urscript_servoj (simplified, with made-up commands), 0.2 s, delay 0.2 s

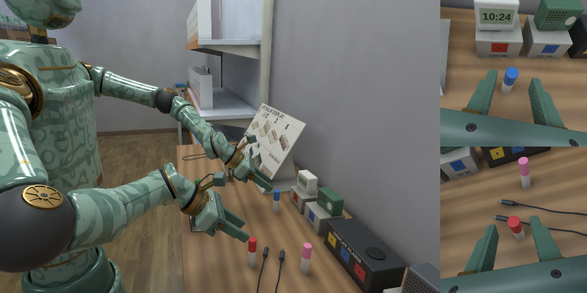R joints 62 60 -86 120 28 -75 -72, 522 -269 110, 78 -5 -63, -6 -100 -1, 42. L joints 82 2 -106 62 39 -53 -83, 668 -48 104, 77 -21 -60, -26 -97 0, 42. Torso joints 330. Base. Camera 383 -779 506, 17 93 -33, 98 -18 -1
right: servoj([1.0789, 1.0385, -1.5075, 2.0982, 0.4969, -1.3108, -1.2525])
right: rq_move(159)
left: servoj([1.4245, 0.0265, -1.8430, 1.0818, 0.6773, -0.9177, -1.4416])
left: rq_move(159)
set_torso([0.330])
set_base([0.000, 0.000, 0.0000])

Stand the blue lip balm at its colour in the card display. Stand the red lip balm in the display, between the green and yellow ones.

right: servoj([1.0569, 0.9900, -1.5181, 1.9946, 0.4396, -1.2398, -1.2620])
left: servoj([1.3826, -0.0496, -1.8629, 0.8931, 0.6591, -0.7930, -1.5082])
set_base([0.000, 0.000, 0.0001])
